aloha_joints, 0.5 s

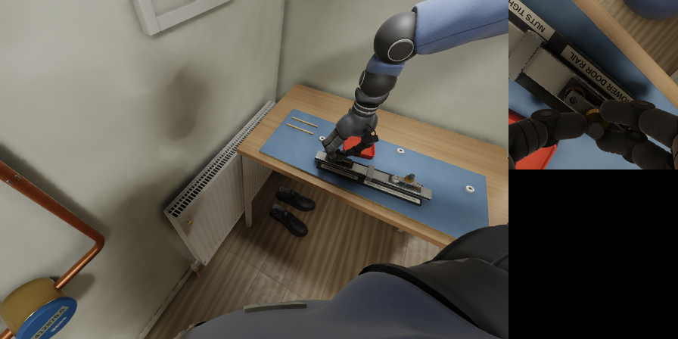R joints -31 123 17 133 -57 8 66, 529 -425 70, -1 0 -100, 11 99 0, 10, tips 0 -18 158, 15 16 160, -15 14 160. Torso joints 536. Base. Camera 140 -16 606, 60 -17 -78, -26 -96 1
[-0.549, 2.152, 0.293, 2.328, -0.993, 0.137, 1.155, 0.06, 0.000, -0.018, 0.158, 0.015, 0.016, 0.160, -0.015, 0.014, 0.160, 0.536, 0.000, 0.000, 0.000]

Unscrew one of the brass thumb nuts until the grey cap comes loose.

[-0.533, 2.185, 0.252, 2.332, -0.946, 0.134, 0.211, 0.00, 0.000, -0.008, 0.153, 0.015, 0.005, 0.155, -0.015, 0.005, 0.155, 0.536, 0.000, 0.000, 0.000]
